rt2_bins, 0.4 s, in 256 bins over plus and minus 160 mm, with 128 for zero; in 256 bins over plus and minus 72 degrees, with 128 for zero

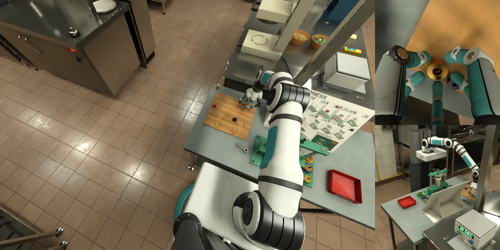R 751 80 35, 0 0 -100, 35 94 0, 46, tips 0 -31 147, 30 -9 147, 18 25 147, -18 25 147, -30 -9 147. Base. Camera 3 214 890, 43 19 -88, 41 -91 0

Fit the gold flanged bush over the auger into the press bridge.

0 128 128 127 128 128 128 195 128 133 128 123 129 128 126 125 128 130 124 128 132 129 128 128 128 128
